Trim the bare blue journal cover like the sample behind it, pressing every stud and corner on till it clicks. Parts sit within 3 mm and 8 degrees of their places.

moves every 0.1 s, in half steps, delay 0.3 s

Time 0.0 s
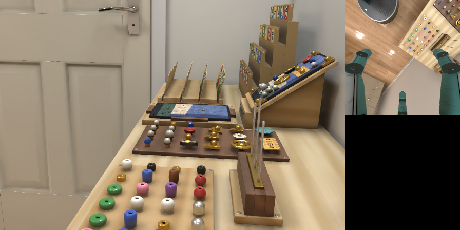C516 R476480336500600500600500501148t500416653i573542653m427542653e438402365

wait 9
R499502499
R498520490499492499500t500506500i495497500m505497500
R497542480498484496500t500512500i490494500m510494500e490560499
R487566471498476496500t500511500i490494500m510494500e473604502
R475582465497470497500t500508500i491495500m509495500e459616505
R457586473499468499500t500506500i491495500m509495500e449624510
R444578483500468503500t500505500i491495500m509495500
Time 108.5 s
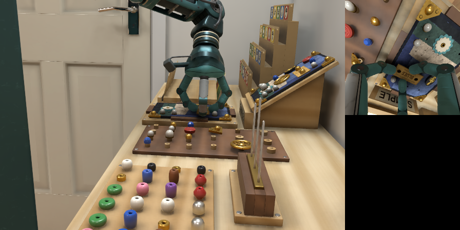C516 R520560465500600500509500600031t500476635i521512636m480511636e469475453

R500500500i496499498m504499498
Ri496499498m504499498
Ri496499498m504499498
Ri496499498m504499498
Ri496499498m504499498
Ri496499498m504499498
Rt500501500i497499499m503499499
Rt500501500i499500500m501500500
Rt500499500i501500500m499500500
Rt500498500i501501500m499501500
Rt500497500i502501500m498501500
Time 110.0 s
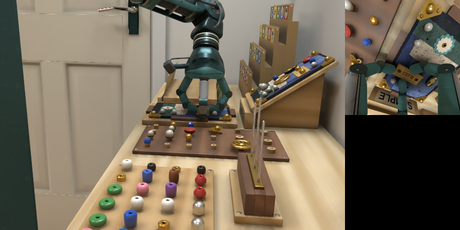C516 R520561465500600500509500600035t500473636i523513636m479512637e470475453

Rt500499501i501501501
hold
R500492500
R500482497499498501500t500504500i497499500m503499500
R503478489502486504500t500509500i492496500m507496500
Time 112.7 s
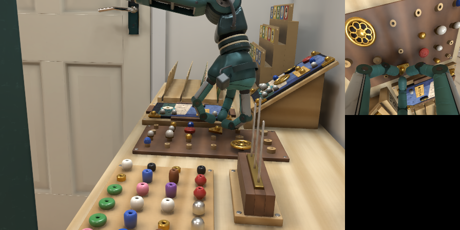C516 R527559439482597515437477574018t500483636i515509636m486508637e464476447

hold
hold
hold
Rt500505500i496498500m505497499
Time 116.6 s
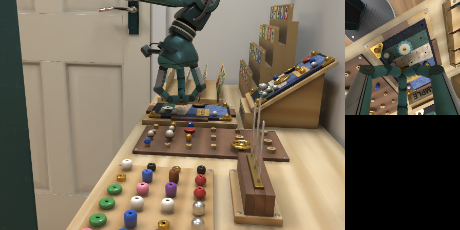C516 R507554469510599511590486541007t500488636i510506636m491505636e458476447

R477504542492564520500i499499499m501498499
R477506539493566513500i499499499m501498499
R478506534496568504500i499499499m501498498
R479504530496568499500i499499499m501498498
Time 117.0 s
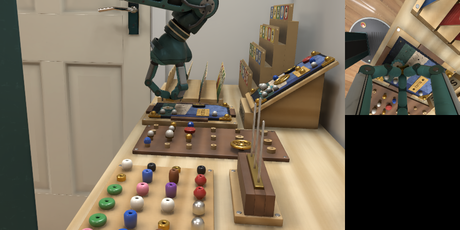C516 R501554478502600506600499494007t500488636i510506636m491505636e460476448

R482504524497562497500i499499499m501498499
R486504517498552496500i499499499m501498499
R490506513500534497500i499499499m501498499
R492506512501520499500i499499499m501498499
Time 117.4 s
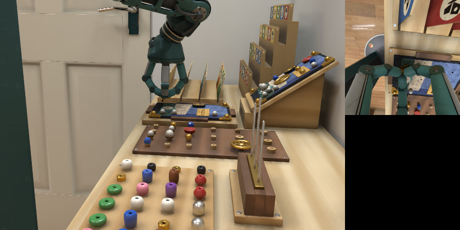C516 R496555486498600501585502447007t500488636i510506636m491505635e457476446

R496506510i499499499m501498499
R496504507i499499499m501498499
Rm501498499
Rm501498499
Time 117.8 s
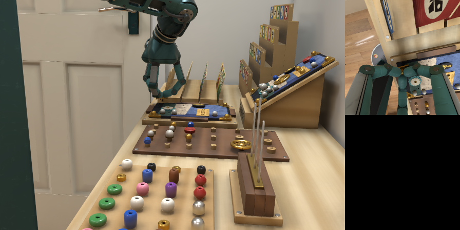C516 R494556489500600500567500425007t500488636i510506636m491505636e453475443

Rm501498499
Rm501498499
Rm501498499
Ri499499499m501498499
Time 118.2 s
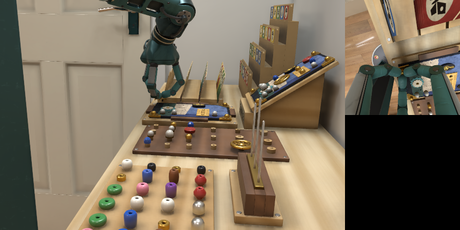C516 R493557490500600501566501425007t500488636i510506636m491505636e453475443

Ri499499499m501498499
Ri500499499m501498499
R500502500i500499499m501498499
R501506501499504499500i499498499m501498499
R501510501497506500500i499498500m501498499
R499510501499504501500i499498500m501498499
R500508500t500502499i499498499m501498499
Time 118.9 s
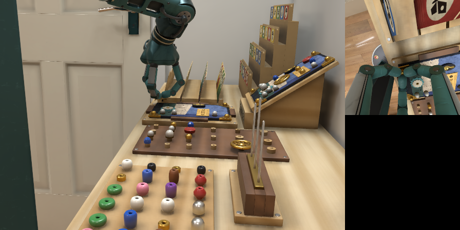C516 R493557490500600501566500425007t500488636i510506636m491505636e453475443

R500506500i499498499m501498499
R500506500i499498499m501498499
Ri499498499m501498499
Ri499498499m501498499
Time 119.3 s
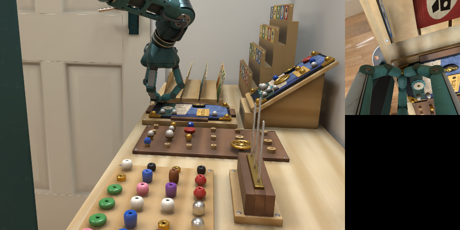C516 R493559490500600500564500423007t500488636i510506636m491505636e454475443

Ri499498499m501498499
Ri499498499m501498499
Ri499498499m501498499
Ri499498499m501498499
Ri499498499m501498499
Ri499498499m501498499
Ri498497498m503497498
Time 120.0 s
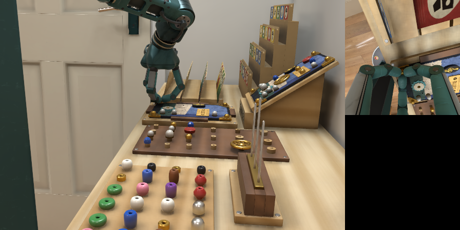C516 R493560490500600500564500423007t500488636i510506636m491505636e454475444

R500502500t500506496i492494493m508494493
R500504500t500510493i487490488m513490488
R500508500t500513491i484489485m516489485
R499514499t500514490i482488483m518488483
R499520499t500516488i480487481m520487480
R497526497t500517487i479486479m521486478
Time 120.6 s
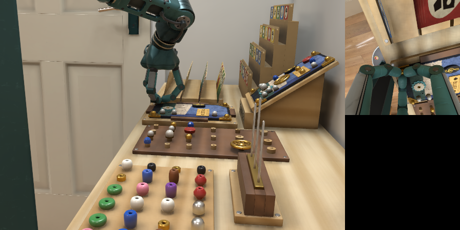C516 R493560490500600500564500423007t500488636i510506636m491505636e454475444

R497526497
Rm522487479
hold
hold
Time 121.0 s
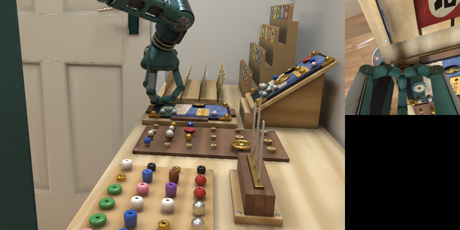C516 R493560490500600501564501423007t500488635i510506635m491505635e454475444

R499508499t500509494i487493491m513493491
R500496500t500500501i499500500m501500500
R500494500t500499500i501500500m499500500
R500494500t500498499m499501499
R500488500
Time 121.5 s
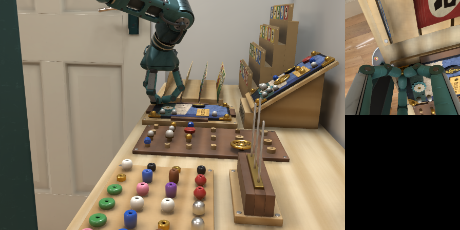C516 R493560490500600501564500423007t500488635i510506635m491505635e454476444

R498482496500498500500t500499500m498501500
R500480486500486500500t500497501i504502501m496503501
R499482469500470500500
R501484438500452500500t500497501m497502501
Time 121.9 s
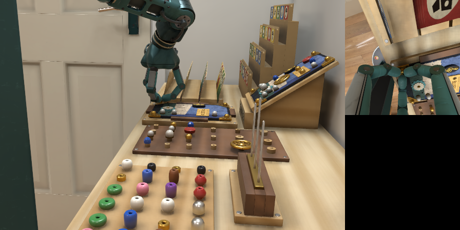C516 R493559490500600500564500423009t500486635i511506635m490506635e454476443

R501486407499440499500
R499490388500440494500t500499501
R496494380498442490500
R496496377495444485500
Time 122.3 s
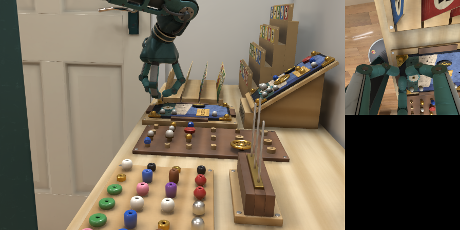C516 R493555483500600500579500438017t500483636i514508636m486508636e451475443

R496500377491444483500i501500500
R497504378488440492500
R500506387489438503500
R501508407492444514500
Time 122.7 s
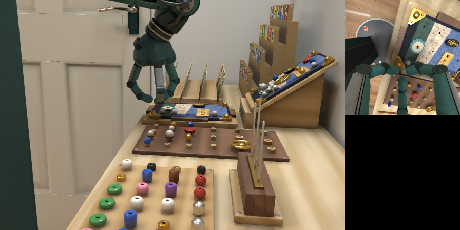C516 R493553458507600502597494477018t500482637i515508636m485508636e444474445

R503510428496456518500
R502510449496470513500
R502508466496480504500
R501506482
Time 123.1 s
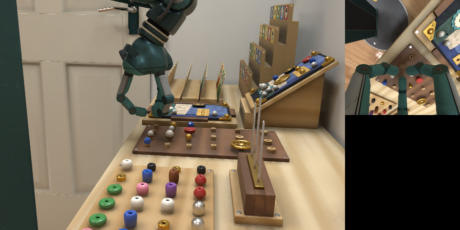C516 R492554435506600501598494519019t500482637i515509636m485508636e445474451

R501506490
hold
hold
R501500499
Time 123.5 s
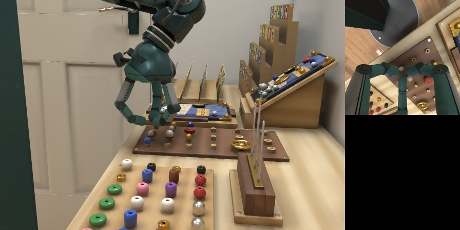C516 R492556427500600501594500535019t500482637i515509636m485508636e449475451

hold
hold
hold
R500510500
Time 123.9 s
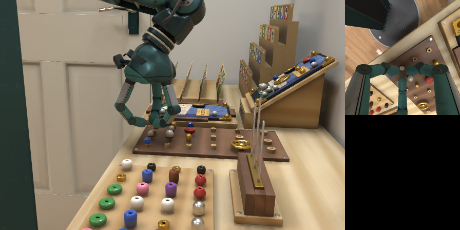C516 R492556426500600500594500535019t500482637i515509636m485508636e449475450

R499522499
R500524500
R500520500
R500514500500498500500
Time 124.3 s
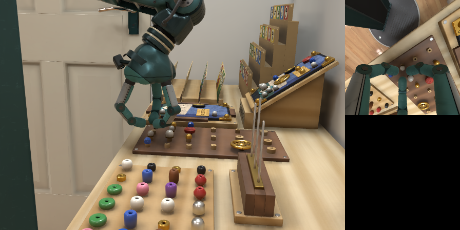C516 R492557426500600500594500535019t500482637i515509636m485508636e450475450

R500508500
hold
hold
R500500500t500503500i498499500m502499500
